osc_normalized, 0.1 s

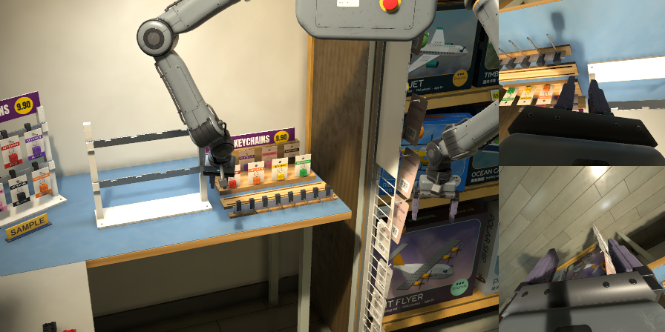R 50 -240 100, 0 0 -100, 0 100 0, 94. L 110 412 129, 46 15 -88, -17 98 8, 28. Base. Camera -1506 30 992, 89 16 -44, 17 -99 -1

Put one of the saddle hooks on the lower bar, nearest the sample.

[0.000, 0.000, 0.000, 0.000, 0.000, 0.000, -1.00, 0.020, -0.063, -0.075, -0.013, -0.042, 0.109, 0.41, 0.000, 0.000, 0.000]
